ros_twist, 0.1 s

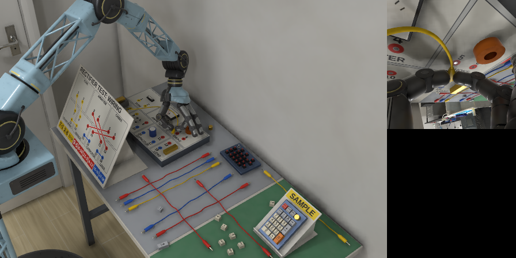R 711 -14 54, -35 -39 -85, 48 -86 20, 4, tips 0 -15 158, 30 102 173, 0 12 160, -30 102 173. Base. Camera -204 -1207 1358, 49 58 -65, 76 -64 1

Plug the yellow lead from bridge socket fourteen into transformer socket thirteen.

twist: {linear: {x: -0.001, y: 0.008, z: 0.016}, angular: {x: 0.00, y: 0.00, z: 0.00}}
gripper: {position: 0.000}
thumb: {thumb_x: 0.000, thumb_y: -0.039, thumb_z: 0.020}
index: {index_x: 0.000, index_y: -0.014, index_z: 0.016}
middle: {middle_x: 0.000, middle_y: 0.050, middle_z: 0.041}
ring: {ring_x: 0.000, ring_y: -0.024, ring_z: 0.013}
cmd_vel: {linear: {x: 0.000, y: 0.000}, angular: {z: 0.00}}
